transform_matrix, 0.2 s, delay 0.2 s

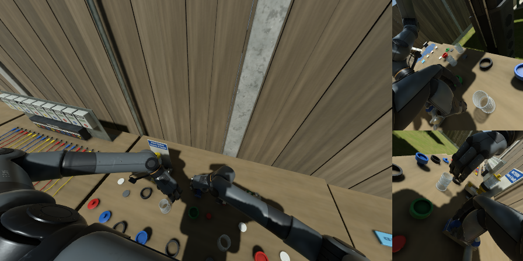R 407 92 66, 1 0 -100, 0 100 0, 17, tips 16 31 123, 25 64 125, 6 64 125, -13 56 121. L 324 218 126, -1 0 -100, 30 95 0, 37, tips 17 -20 123, 26 -73 125, 6 -74 124, -15 -74 121. Base. Camera 130 25 775, 70 21 -68, 29 -96 0
right matrix: -1.000 0.003 0.011 0.407 0.003 1.000 0.004 0.092 -0.011 0.004 -1.000 0.066; gripper: 0.017; thumb: 0.016 0.031 0.123; index: 0.025 0.064 0.125; middle: 0.006 0.064 0.125; ring: -0.013 0.056 0.121
left matrix: -0.954 0.301 -0.009 0.324 0.301 0.954 -0.001 0.218 0.009 -0.004 -1.000 0.126; gripper: 0.037; thumb: 0.017 -0.020 0.123; index: 0.026 -0.073 0.125; middle: 0.006 -0.074 0.124; ring: -0.015 -0.074 0.121
base: 0.000 0.000 0.000

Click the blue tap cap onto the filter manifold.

right matrix: -1.000 0.003 0.012 0.406 0.003 1.000 0.003 0.091 -0.012 0.003 -1.000 0.055; gripper: 0.002; thumb: 0.021 0.057 0.113; index: 0.023 0.044 0.118; middle: 0.006 0.055 0.121; ring: -0.013 0.056 0.120
left matrix: -0.954 0.301 -0.009 0.324 0.301 0.954 -0.001 0.217 0.009 -0.004 -1.000 0.127; index: 0.026 -0.072 0.125
base: 0.000 0.000 -0.001
